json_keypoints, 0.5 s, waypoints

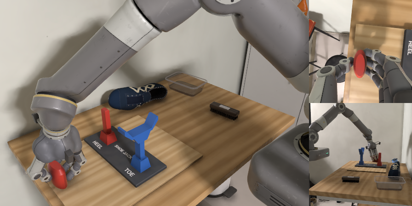R 526 487 53, 34 5 -94, 13 -99 0, 29, tips 0 -28 175, 30 17 178, 0 24 178, -30 20 178. Base. Camera -94 613 588, 70 -52 -49, -60 -80 -1
{"arm": {"points": [485.6, 481.7, 165.5, 522.7, 511.5, 52.7, 529.2, 463.0, 52.6], "thumb": [0.0, -28.2, 175.5], "index": [30.3, 16.8, 178.0], "middle": [0.0, 24.1, 177.5], "ring": [-30.3, 20.1, 178.0]}, "base": [0.0, 0.0, 0.000]}

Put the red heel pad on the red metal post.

{"arm": {"points": [495.7, 452.9, 218.4, 534.4, 474.1, 105.6, 538.7, 440.5, 105.8], "thumb": [0.0, -3.8, 166.0], "index": [30.3, 3.3, 173.4], "middle": [0.0, 11.6, 173.9], "ring": [-30.3, 7.1, 173.0]}, "base": [0.1, 0.0, 0.000]}
